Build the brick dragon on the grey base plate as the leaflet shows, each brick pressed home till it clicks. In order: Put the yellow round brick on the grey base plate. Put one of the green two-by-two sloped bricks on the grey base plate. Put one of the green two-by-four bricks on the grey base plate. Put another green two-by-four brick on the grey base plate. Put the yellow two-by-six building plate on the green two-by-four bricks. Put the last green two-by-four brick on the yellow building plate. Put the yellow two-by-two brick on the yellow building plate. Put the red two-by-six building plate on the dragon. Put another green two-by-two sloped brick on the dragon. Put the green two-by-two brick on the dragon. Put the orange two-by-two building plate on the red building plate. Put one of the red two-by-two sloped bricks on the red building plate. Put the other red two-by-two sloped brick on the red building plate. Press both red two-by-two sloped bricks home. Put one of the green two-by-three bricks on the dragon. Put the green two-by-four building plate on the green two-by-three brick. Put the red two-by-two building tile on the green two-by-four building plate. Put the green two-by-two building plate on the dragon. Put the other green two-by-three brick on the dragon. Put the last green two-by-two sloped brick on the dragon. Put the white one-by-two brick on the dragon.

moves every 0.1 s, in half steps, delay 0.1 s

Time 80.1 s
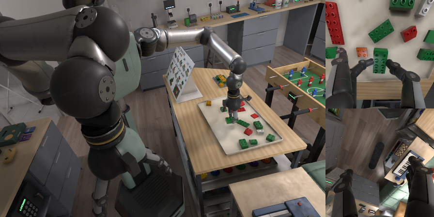C537 R472587308500600500573500569126t500425645i523574647m500574647r477574647e415520359 L567692470500600500513500401025t500522644i523415643m500480645r477418643e543592534

L511494621500454500500
L510494617500454500500
L511494619500454500500
L512494622500454500500
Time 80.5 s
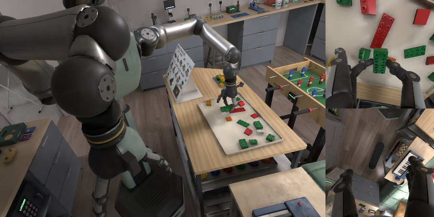C537 R472587308500600500573500569126t500425645i523574647m500574647r477574647e415521359 L570691497500600500546500411025t500522644i523414642m500480645r477420645e534582550

L511494621500454500500
L511494619500456500500
L511494619500456500500
L512494618500454500500
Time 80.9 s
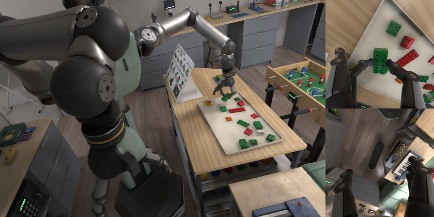C537 R472587308500600500573500569126t500425645i523574647m500574647r477574647e415521359 L573690524500600500574500432025t500522644i523414642m500480645r477420645e526572559

L511494616500456500500
L511494621500454500500e474484520
L511494621499454498500
L511494621499454498500
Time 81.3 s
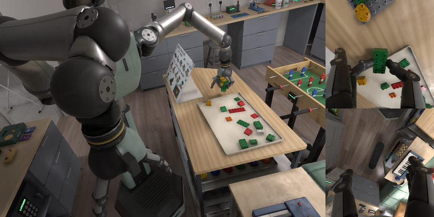C537 R472587308500600500573500569126t500425645i523574647m500574647r477574647e416521359 L576689550500600500592500462025t500522644i523414642m500480645r477420645e520567563

L511494621502454499500
L511494616502456499500
L510494614500456500500
L509494608500458500500
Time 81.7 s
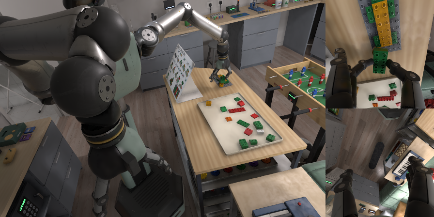C537 R472587308500600500573500569126t500425645i523574647m500574647r477574647e416521359 L578689573500600500600500491025t500522644i523414642m500480645r477420645e519567564

L507494591502466499500
L504502568502476499500
L503516539500484500500
L499518516
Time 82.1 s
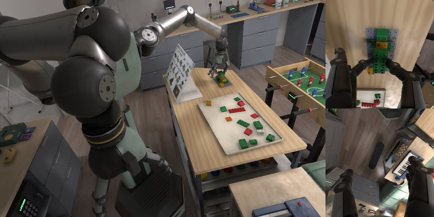C537 R472587308500600500573500569126t500425645i523574647m500574647r477574647e416521359 L580690591500600500599500515025t500522644i523414642m500480645r477420645e523572562

L498510505502498499500
hold
hold
hold
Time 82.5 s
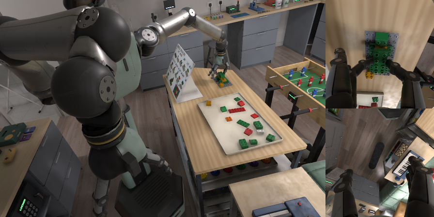C537 R472587308500600500573500569126t500425645i523574647m500574647r477574647e416521359 L580691592500600500599500516025t500522644i523414642m500480645r477420645e523573562

hold
L498502501
L499506503
L498508501
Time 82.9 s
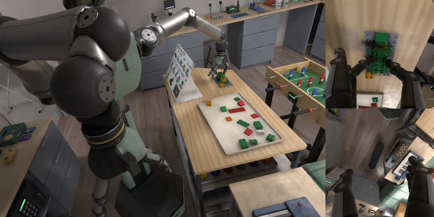C537 R472587308500600500573500569126t500425645i523574647m500574647r477574647e416521359 L581692592500600500599500516025t500522644i523414642m500480645r477420645e524574561

L498506501500502500500
L497502499
hold
hold
